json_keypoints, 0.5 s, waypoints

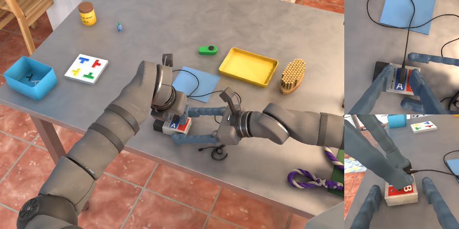R 630 31 22, 58 71 -41, 77 -63 1, 76. L 649 50 50, 32 -26 -91, -63 -77 0, 30. Camera -1 226 896, 60 -16 -78, -32 -95 -6
{"right": {"points": [560.3, -53.1, 71.4, 592.8, 61.8, 22.0, 666.9, 1.2, 22.5]}, "left": {"points": [611.0, 80.8, 159.9, 633.2, 30.5, 50.3, 664.6, 69.0, 50.3]}}

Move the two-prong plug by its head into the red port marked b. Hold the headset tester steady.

{"right": {"points": [560.2, -53.0, 70.7, 604.7, 52.2, 21.9, 654.4, 11.6, 21.9]}, "left": {"points": [610.7, 81.4, 160.6, 642.3, 42.6, 51.1, 654.9, 58.1, 51.0]}}
